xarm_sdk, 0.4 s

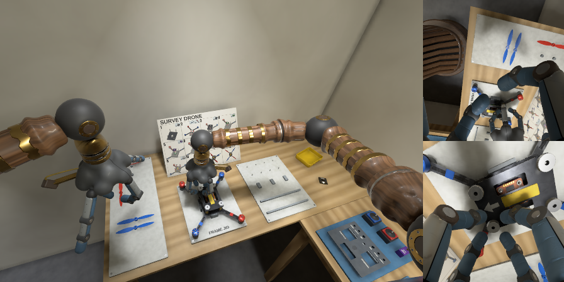R 614 3 85, 0 0 -100, -37 93 0, 37, tips 0 -28 179, 28 0 179, 0 28 179, -28 0 179. L 495 293 320, 0 0 -100, 54 84 0, 24, tips 0 22 163, 145 0 159, 0 -22 163, -146 0 158. Base. Camera 116 170 852, 68 -28 -68, -33 -94 6
right.set_servo_cartesian([613.9, 2.6, 85.0, 179.9, -0.1, -158.3])
right.set_gripper_position(160)
right.move_thumb(0.0, -28.1, 178.9)
right.move_index(27.7, 0.4, 178.9)
right.move_middle(0.0, 28.3, 178.8)
right.move_ring(-27.9, -0.1, 179.0)
left.set_servo_cartesian([494.8, 293.0, 320.1, 179.9, -0.2, 147.2])
left.set_gripper_position(104)
left.move_thumb(0.0, 21.8, 163.0)
left.move_index(145.0, 0.1, 158.5)
left.move_middle(0.0, -21.8, 162.8)
left.move_ring(-145.8, 0.0, 157.7)
base.move(0.0, 0.0, 0.0)

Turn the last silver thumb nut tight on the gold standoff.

right.set_servo_cartesian([613.5, 2.8, 84.5, 180.0, -0.1, -158.4])
right.set_gripper_position(113)
right.move_thumb(0.0, -23.1, 178.9)
right.move_index(22.7, 0.4, 178.9)
right.move_middle(0.0, 23.3, 178.8)
right.move_ring(-22.9, -0.1, 179.0)
left.set_servo_cartesian([494.8, 293.2, 320.0, 179.9, -0.2, 147.2])
left.move_thumb(0.0, 22.6, 163.1)
left.move_index(145.8, -0.7, 157.5)
left.move_middle(0.0, -21.1, 163.1)
left.move_ring(-145.7, 0.0, 157.8)
